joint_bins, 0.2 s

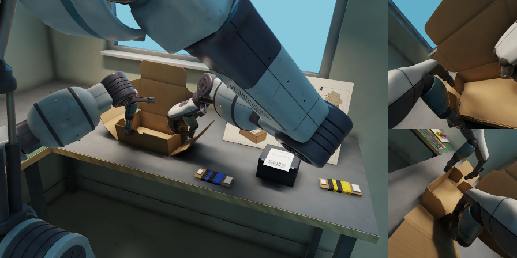R joints 44 38 -58 93 69 -51 -52, 622 -76 36, 22 -1 -98, 9 100 1, 0, tips 24 46 132, 28 64 135, 9 56 77. L joints 11 14 -32 115 -34 -82 55, 574 116 91, 26 17 -95, -87 -38 -31, 100, tips 19 12 152, 30 -88 154, 6 -130 154. Torso joints 566. Base. Camera -349 -413 575, 86 26 -44, 31 -95 5

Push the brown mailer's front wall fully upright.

128 128 128 128 129 128 127 0 128 128 128 128 128 128 128 128 128 136 129 131 121 154 125 113 209 129 123 130 128 128 128 128 128 128 128 128 128 128
